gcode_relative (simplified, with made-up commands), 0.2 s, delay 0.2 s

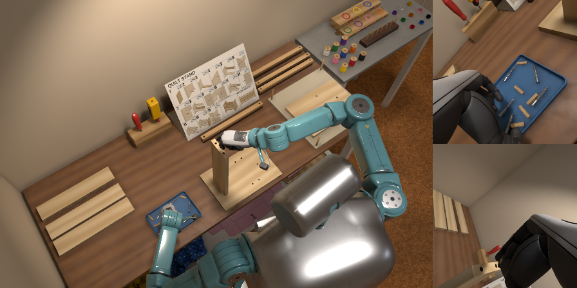R 433 114 1223, 34 22 -92, 49 79 37, 0, tips 21 44 80, 17 48 124, 6 44 74. L 358 354 884, -19 -4 -98, -97 -13 19, 34, tips 16 -12 115, 16 -79 111, 6 -44 74. Base. Camera -207 349 2397, 48 -16 -86, -34 -94 -2

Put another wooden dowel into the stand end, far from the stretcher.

T2 G91 G1 X9.5 Y-2.9 Z-5.3 A-0.5 B-1.3 C-12.2 S12.3
T2 M100 (thumb) 0.5 -4.9 0.2
T2 M100 (index) 0.9 7.0 0.3
